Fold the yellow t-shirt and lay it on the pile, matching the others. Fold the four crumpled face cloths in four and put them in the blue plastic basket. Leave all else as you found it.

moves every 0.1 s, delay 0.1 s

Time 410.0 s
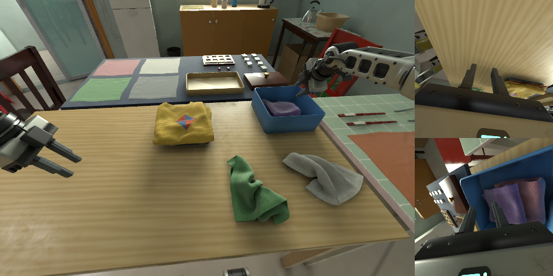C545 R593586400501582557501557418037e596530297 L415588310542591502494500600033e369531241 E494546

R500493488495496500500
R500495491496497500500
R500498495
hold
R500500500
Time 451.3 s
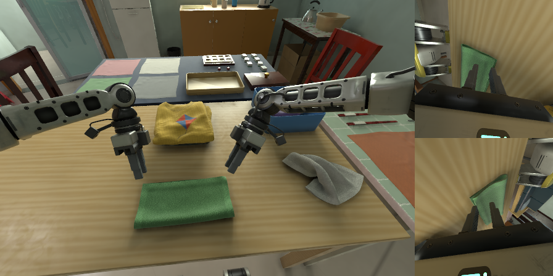C545 R515603318454574451510449414026e589531302 L452602313515585450495551586025e399543286 E494546

R490496495508486501503 L493491499506499498500
R489496494508484501500 L493492499506499497500
R489497494508484500500 L493493500505499497503
R490497495508484500500 L493494500505500497500
R490497495508484501504e486491505 L494494499506500497500
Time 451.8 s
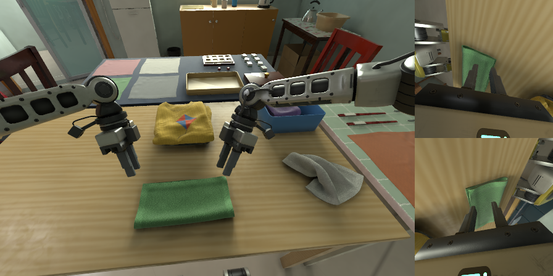C545 R509601315466580451533461414034e582528305 L449597313520589459495543590029e392540281 E494546

R490498494509484501500e485490505 L494495499506499497500
R490498495509484501500 L494495499505499498500
R490498495508484501500 L495495499505499498500
R490498495508484501504 L495495500505499497503
R491498495509484501500 L494496500505499497500
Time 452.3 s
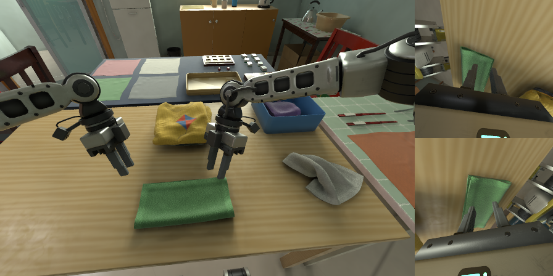C545 R504600312479587456559475423038e575524307 L446594312525592468496533594028e386539275 E494546

R490498495509484501500 L494496499505499497500
R490499495508484501500 L495496499506499497500
R490499495508484501504 L495496499505499498500
R490498495508484501500 L494496500505499498500
R490498495508484501500 L494496500505499497500
